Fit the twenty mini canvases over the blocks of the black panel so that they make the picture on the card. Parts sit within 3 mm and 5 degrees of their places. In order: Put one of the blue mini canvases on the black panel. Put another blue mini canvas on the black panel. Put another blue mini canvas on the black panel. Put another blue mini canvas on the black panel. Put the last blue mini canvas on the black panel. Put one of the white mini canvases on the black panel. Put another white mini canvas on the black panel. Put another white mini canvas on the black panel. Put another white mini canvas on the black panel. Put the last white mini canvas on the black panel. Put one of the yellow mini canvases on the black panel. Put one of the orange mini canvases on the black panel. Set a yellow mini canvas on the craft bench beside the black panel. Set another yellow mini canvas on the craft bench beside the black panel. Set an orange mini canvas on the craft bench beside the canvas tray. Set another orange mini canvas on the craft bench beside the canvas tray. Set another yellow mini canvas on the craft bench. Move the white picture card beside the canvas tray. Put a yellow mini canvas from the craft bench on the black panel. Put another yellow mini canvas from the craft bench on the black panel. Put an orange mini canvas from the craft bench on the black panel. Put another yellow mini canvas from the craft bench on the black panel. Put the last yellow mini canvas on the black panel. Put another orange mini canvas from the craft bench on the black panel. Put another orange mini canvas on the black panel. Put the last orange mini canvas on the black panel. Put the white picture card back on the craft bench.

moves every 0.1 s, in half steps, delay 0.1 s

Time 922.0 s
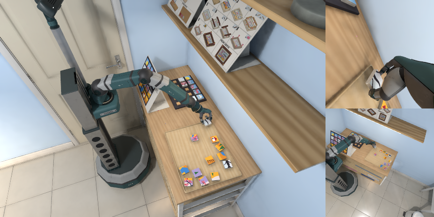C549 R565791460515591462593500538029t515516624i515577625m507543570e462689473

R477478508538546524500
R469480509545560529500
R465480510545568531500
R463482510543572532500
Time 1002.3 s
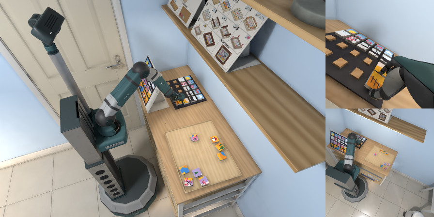C549 R515795514487596523595505531030t515515625i515576625m507544567e459669461

R502510498
R498508500502500498500
R496506500
R496508502504500496500
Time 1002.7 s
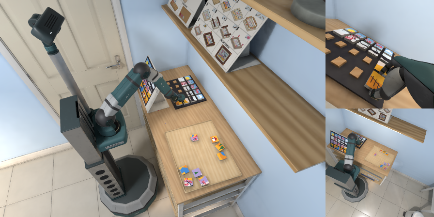C549 R516797514488596524595504530030t515515625i515576625m507544567e460670462

R498506500504500496500
R498506500504500496500
R500504500502500496500
hold
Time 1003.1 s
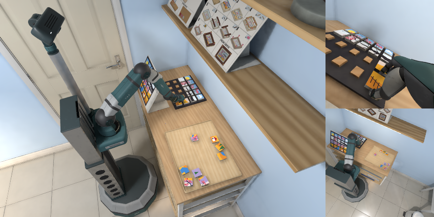C549 R515798514490596527596501530030t515515625i515576625m507544567e460671462

hold
hold
R496500500t500503500i500497500
R494500499t500499500i500499500
Rt500498500i500502500
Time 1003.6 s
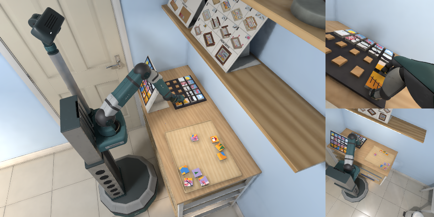C549 R515798515491596527595500530030t515515625i515576625m507544567e460671462

R498500498t500495500i500503500
R501498492t500496500
R503494484500502500500
R509486471500506500500i500501500
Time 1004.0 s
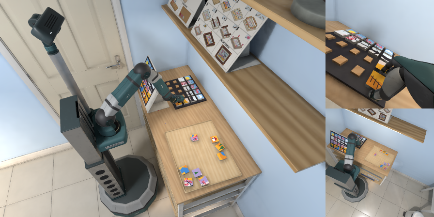C549 R515798514491596527595500530035t515512625i515580625m507544567e460671462

R512478459500508500500
R512466457500508500500
R512458461500508500500t500499500i500502500m500500503
R510470459496504500500m500500505
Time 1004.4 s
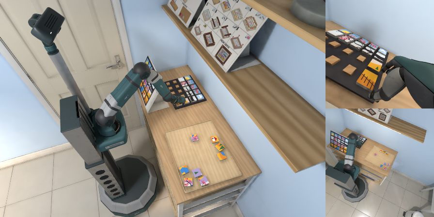C549 R517794507493596528597500525036t515511625i515581625m507544567e460667458

R509486449492500497500m500500506
R511498421484496497500
R516498391478494494500
R518498371474492494500m500500501
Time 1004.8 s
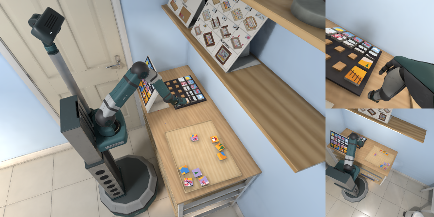C549 R519790496494597523597500525038t515510625i515583625m507544573e459662452

R519498365472490493500
R519500363473490491500
R519500361473490491500
R517500359473492491500
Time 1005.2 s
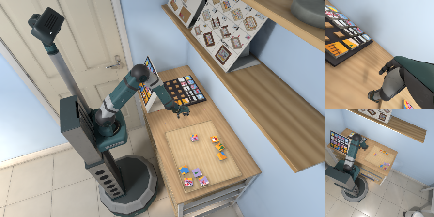C549 R522790469499600505595500531038t515510625i515583625m507544574e461658440

R517502359473492491500m500500501
R519502359473494491500
R519500357473494489500
R517500357473496489500
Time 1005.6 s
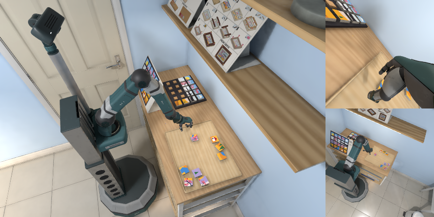C549 R526790441505599486593500536038t515510625i515583625m507544574e463657428

R517500357473498489500
R517502357473498489500
R517502357473500489500
R517502357473502489500
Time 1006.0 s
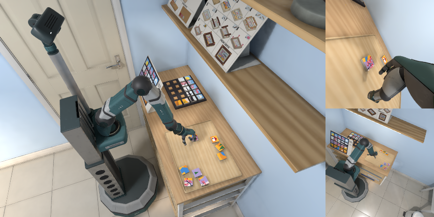C549 R530790412513594469592500538038t515510625i515583625m507544574e465657415

R517502357473504489500
R517506361473504489500
R514512369475504490500
R512520395479504492500
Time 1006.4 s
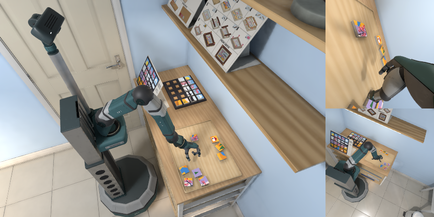C549 R534790384519586452593500537038t515510625i515583625m507544575e467661403

R509524425486504495500
R504520458492502497500t501501500
R501512484
R500504496498500498500
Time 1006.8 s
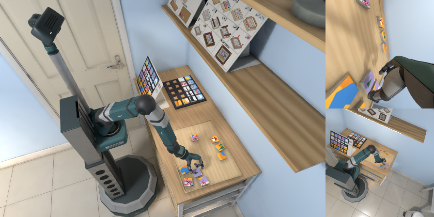C549 R536794367521579443594500535038t515510625i515583625m507544575e469667395

hold
hold
hold
R500512500
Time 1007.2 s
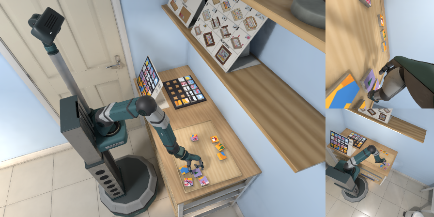C549 R536795367521579442594500535037t515511625i515583625m507544575e470668394

R500524500
R500530500
R500528500
R500518500
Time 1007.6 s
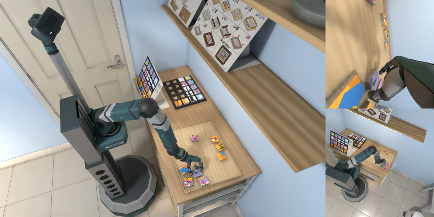C549 R536799367521579442594500535037t515511625i515583625m507544575e472671394

hold
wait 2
Rt500509500i501495500
hold
Rt500504500
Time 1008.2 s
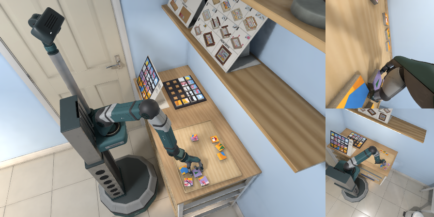C549 R536801367521579442594500535036t515512625i515582625m507544575e473673393

Rt500499500i500499500
Rt500502499i500495499m500500499
Rt500505499m500500497
R500488500i500495499
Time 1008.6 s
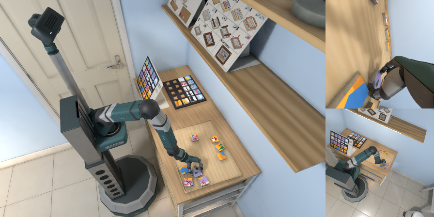C549 R536801367521579442594500535030t515516625i515579625m507544574e473673393

R500470500t500506500i500495500m500500497
R502454504500498500500m500500497
R503448510m500500497
R507458531500494500500m500500497
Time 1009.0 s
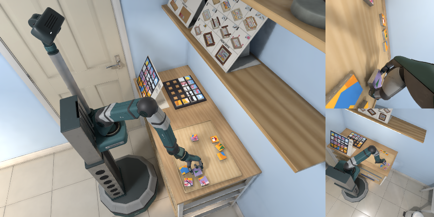C549 R536796367522579442594500535029t515517625i515578625m507544571e470669394

R514478564500486500500
R521494596500480500500t500505499m500500498
R529500619500474500500
R532500634500472500500
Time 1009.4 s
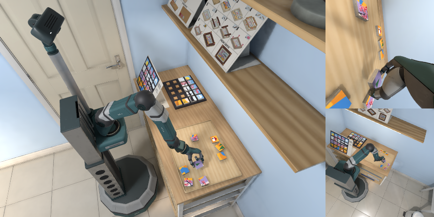C549 R539790379527579444590500543029t515517625i515578625m507544568e469664401

R533500640500472500500
R533500640500472500500
R531500640500472500500
R531500642500472500500
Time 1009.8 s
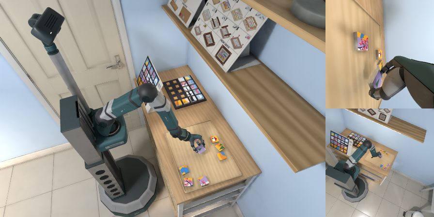C549 R546790406537578450580500560029t515517624i515578625m507544567e471665414

R531500644502474500500
R533500642502474500500
R533500642502476500500
R531500642500476500500
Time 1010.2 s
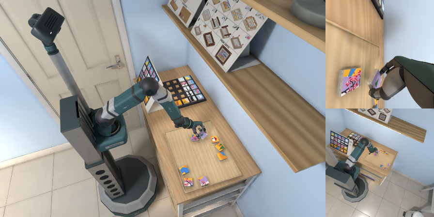C549 R552790434545578458568500574029t515517624i515578625m507544567e472667427

R531500642500476500500
R531500642500478498500
R531500642502478498500
R531500642502480500500
